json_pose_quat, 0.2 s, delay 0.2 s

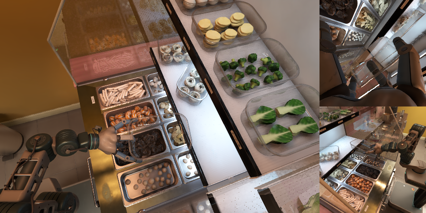R 584 183 102, 88 -12 -46, 44 -15 88, 98, tips 0 -126 136, 83 0 161, 0 -9 141, -86 0 160. Camera 561 -25 879, 20 38 -91, 94 -33 7
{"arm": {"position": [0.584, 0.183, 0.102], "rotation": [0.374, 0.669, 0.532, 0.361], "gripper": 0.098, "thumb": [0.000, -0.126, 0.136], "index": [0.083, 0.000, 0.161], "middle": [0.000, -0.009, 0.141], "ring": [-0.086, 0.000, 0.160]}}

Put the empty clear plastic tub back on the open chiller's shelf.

{"arm": {"position": [0.651, 0.154, 0.099], "rotation": [0.401, 0.636, 0.557, 0.353], "gripper": 0.083, "thumb": [0.000, -0.126, 0.135], "index": [0.068, 0.000, 0.164], "middle": [0.000, -0.017, 0.133], "ring": [-0.068, 0.000, 0.164]}}
